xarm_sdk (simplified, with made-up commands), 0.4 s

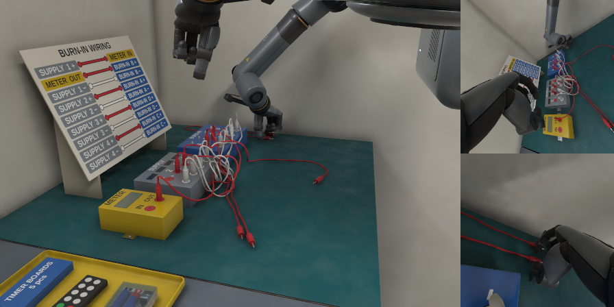R 495 -487 10, 0 -13 -99, -36 -92 12, 8, tips 17 29 107, 25 63 109, 6 44 75, -13 41 67. L 503 108 304, 17 -1 -99, -47 88 -9, 7, tips 17 -30 108, 25 -63 109, 6 -44 75, -13 -40 66. Base. Camera 252 762 424, 26 -90 -35, -96 -28 0
right.set_servo_cartesian([495.2, -487.2, 10.4, 173.0, -2.7, -21.0])
right.set_gripper_position(69)
right.move_thumb(17.4, 29.1, 107.3)
right.move_index(25.4, 63.1, 109.4)
right.move_middle(5.6, 43.7, 75.1)
right.move_ring(-13.1, 40.6, 66.7)
left.set_servo_cartesian([502.8, 108.5, 304.1, -174.9, 8.2, -150.8])
left.set_gripper_position(64)
left.move_thumb(17.4, -29.9, 107.9)
left.move_index(25.4, -63.1, 109.1)
left.move_middle(5.6, -44.1, 75.0)
left.move_ring(-13.1, -40.3, 66.5)
base.move(0.0, 0.0, 0.0)

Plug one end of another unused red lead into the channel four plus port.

right.set_servo_cartesian([495.4, -487.3, 0.5, 173.0, -2.8, -20.9])
right.set_gripper_position(67)
right.move_thumb(17.4, 28.6, 107.2)
right.move_index(25.5, 63.0, 109.3)
right.move_middle(5.6, 44.0, 75.0)
right.move_ring(-13.4, 40.6, 66.8)
left.set_servo_cartesian([502.2, 108.6, 304.2, -174.9, 8.2, -150.8])
left.set_gripper_position(66)
left.move_thumb(17.3, -29.9, 107.9)
left.move_index(25.7, -63.4, 109.0)
left.move_middle(5.6, -43.9, 74.7)
left.move_ring(-13.2, -40.6, 66.4)
